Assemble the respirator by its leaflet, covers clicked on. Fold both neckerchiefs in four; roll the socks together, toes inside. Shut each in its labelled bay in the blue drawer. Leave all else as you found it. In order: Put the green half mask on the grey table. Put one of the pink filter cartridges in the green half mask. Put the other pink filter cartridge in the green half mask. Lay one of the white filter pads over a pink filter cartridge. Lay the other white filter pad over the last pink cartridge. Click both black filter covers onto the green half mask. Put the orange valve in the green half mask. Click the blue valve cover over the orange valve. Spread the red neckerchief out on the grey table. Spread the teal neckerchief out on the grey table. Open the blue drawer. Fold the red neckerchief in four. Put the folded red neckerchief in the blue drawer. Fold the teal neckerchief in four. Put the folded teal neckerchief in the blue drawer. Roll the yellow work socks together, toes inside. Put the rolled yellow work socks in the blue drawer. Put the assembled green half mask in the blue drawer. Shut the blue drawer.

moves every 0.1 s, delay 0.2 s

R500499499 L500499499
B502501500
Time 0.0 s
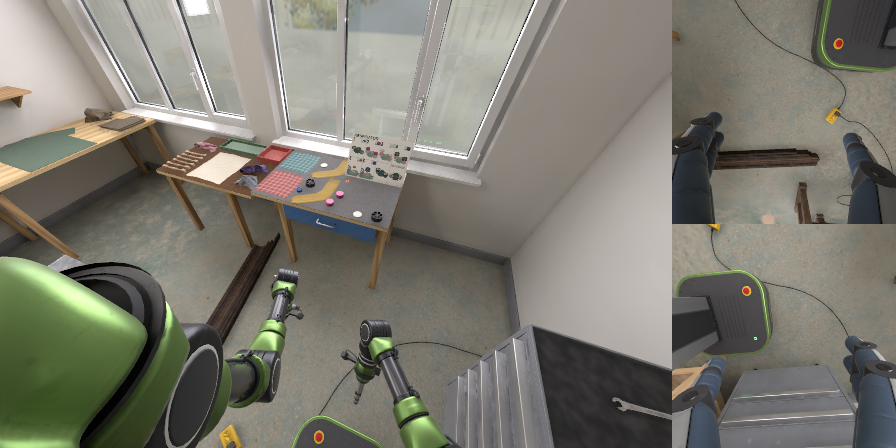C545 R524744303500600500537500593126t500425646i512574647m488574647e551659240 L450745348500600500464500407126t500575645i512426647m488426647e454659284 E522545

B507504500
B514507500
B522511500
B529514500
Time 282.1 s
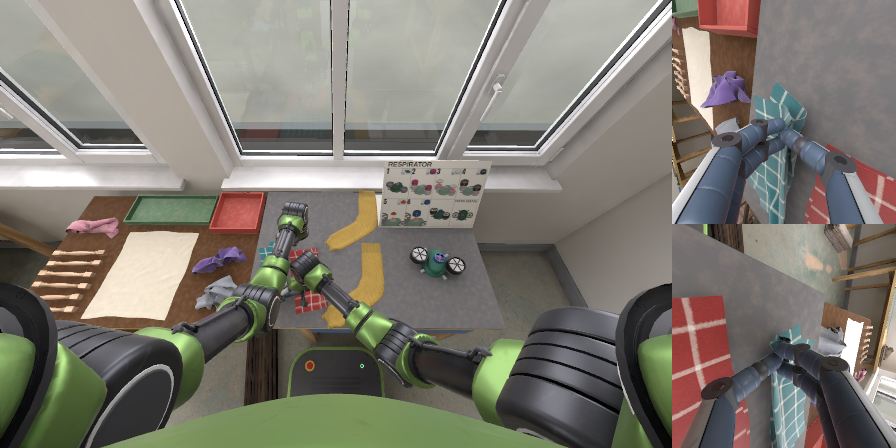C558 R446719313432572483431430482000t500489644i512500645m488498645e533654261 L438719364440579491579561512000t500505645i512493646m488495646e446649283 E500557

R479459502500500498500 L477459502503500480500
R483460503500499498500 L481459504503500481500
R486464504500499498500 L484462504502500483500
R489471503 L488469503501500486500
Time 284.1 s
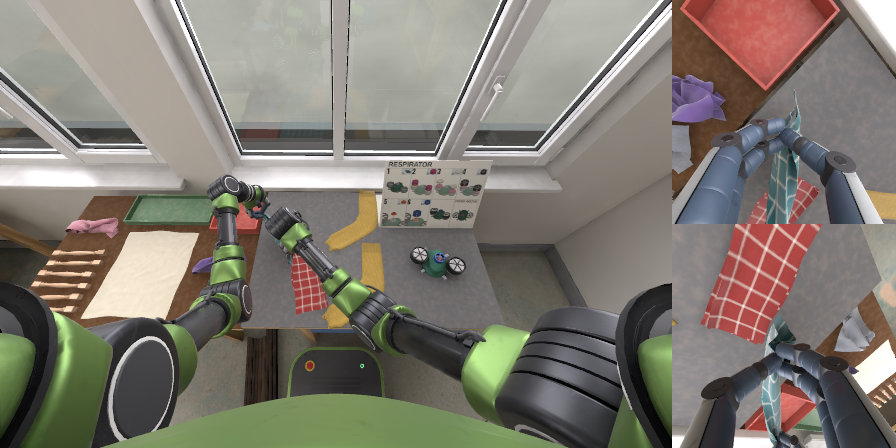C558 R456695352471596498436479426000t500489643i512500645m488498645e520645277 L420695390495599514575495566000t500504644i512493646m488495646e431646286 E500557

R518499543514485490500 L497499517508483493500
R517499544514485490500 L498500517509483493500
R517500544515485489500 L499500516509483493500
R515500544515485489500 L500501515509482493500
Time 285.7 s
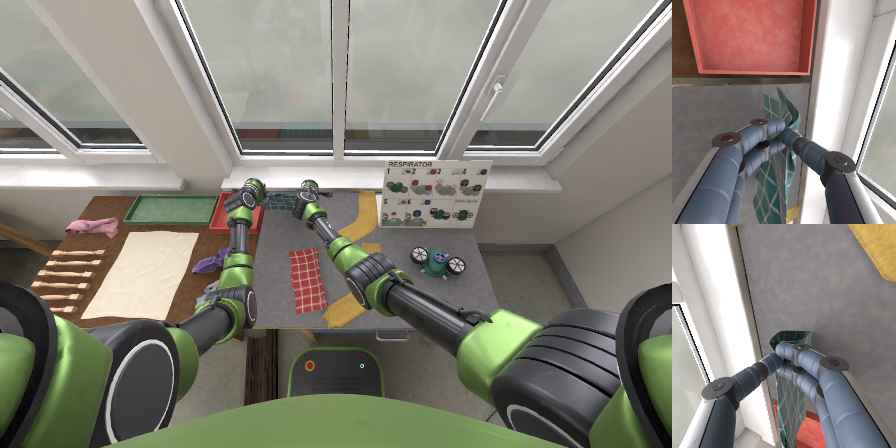C558 R472697409501589546499546411000t500490643i512500645m488498645e517633297 L421697410502588547505453588000t500504644i512492646m488495646e434648283 E500557

hold
R501499499 L501499499
L501499499
hold
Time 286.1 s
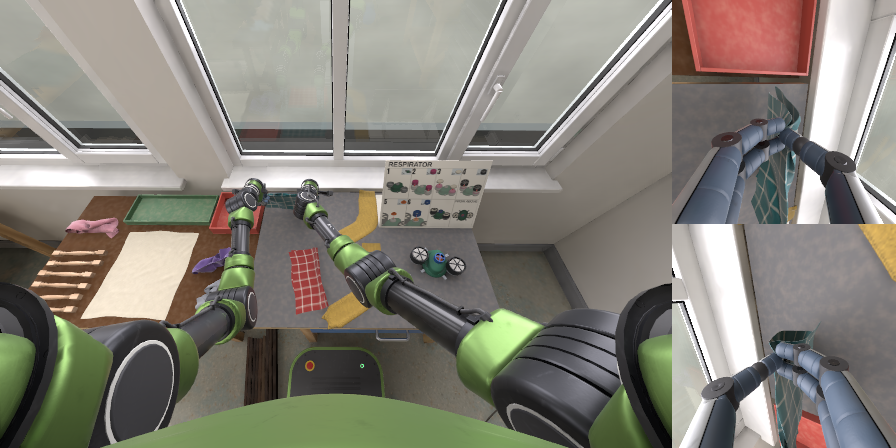C558 R472697409501588547500547412000t500490643i512500645m488498645e517633297 L421697410502588547505453588000t500504644i512492646m488495646e434648283 E500557

hold
hold
hold
hold
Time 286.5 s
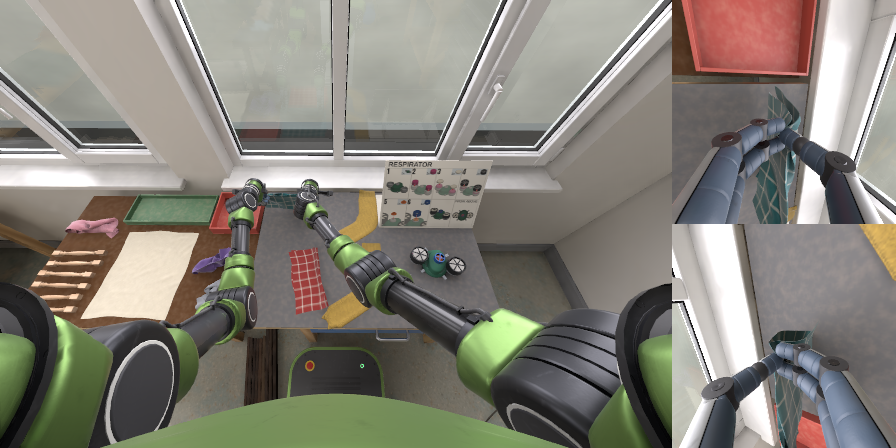C558 R472697409501588547500547412000t500490643i512500645m488498645e517632297 L421697410502588547505453588000t500504644i512492646m488495646e434648283 E500557

hold
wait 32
R502502496 L501503496499499499500
R503506493500500501500 L500507492
R503511489 L500511488
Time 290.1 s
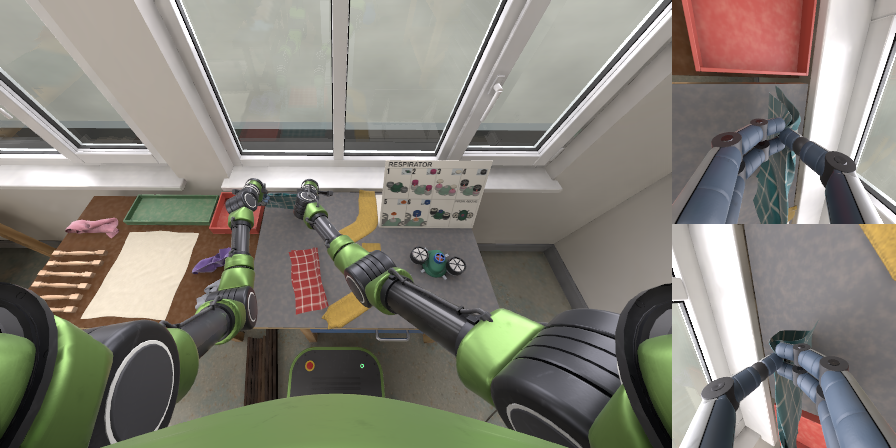C558 R472697409501588547500547412000t500490643i512500645m488498645e517633297 L421697410502588547504453588000t500504644i512492646m488495646e434648283 E500557

R503514486 L500513485
R502515484 L500515483
R501516483 L500516482
R501516481 L500516482
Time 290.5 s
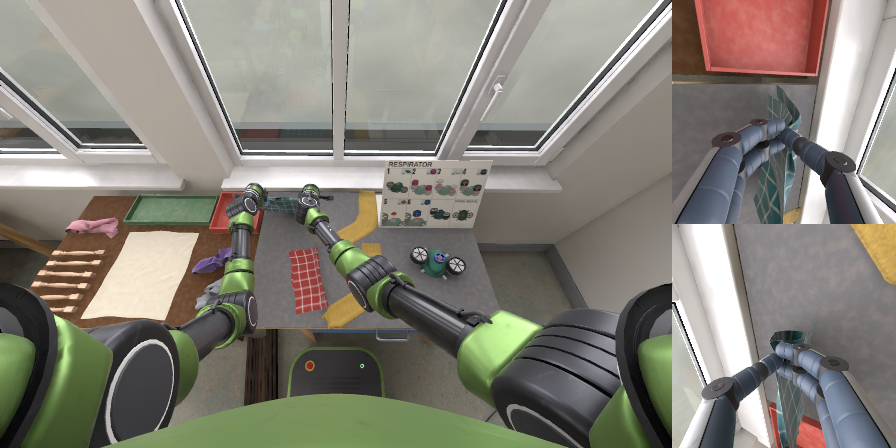C558 R473702405500588547499547412000t500490643i512500645m488498645e518635294 L421702405502589546504453588000t500504644i512492646m488495646e435650279 E500557

R501516481 L501517481
R501516480 L501516481
R501516480 L501516480
R501515480 L501514480
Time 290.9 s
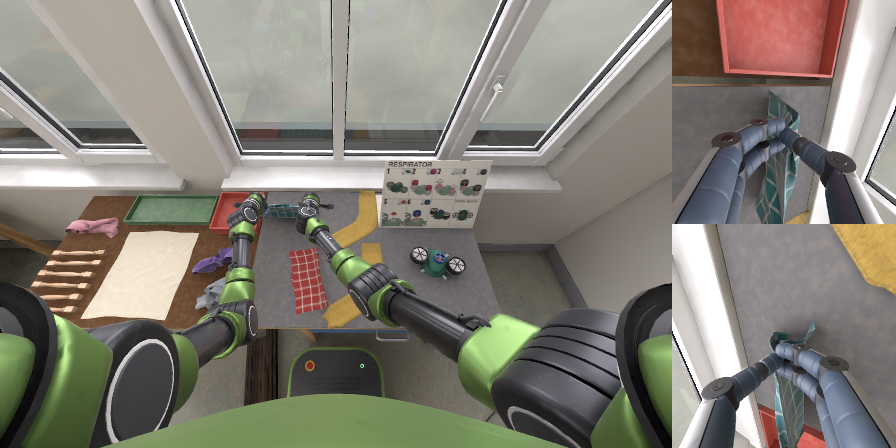C558 R473708399500588547499547412000t500490643i512500645m488498645e519638290 L421708400502588547504453588000t500504644i512492646m488495646e436652274 E500557

R501514479 L501514479
R501513479 L501513479
R501514479 L500514479
R501514479 L500513479
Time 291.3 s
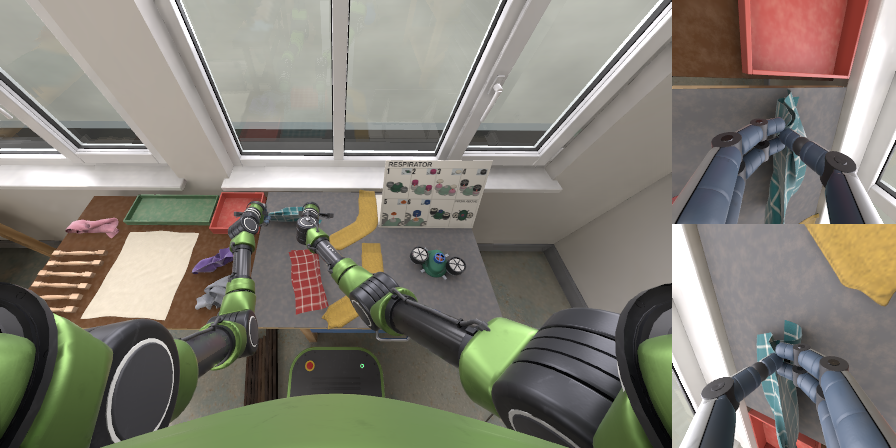C558 R473713393500588547499547412000t500490643i512500645m488498645e521642286 L421713393502588547504453588000t500504644i512492646m488495646e436654268 E500557

R501514479 L500514479
R501513479 L501513479
R501514479 L501513479
R501513481 L501512481
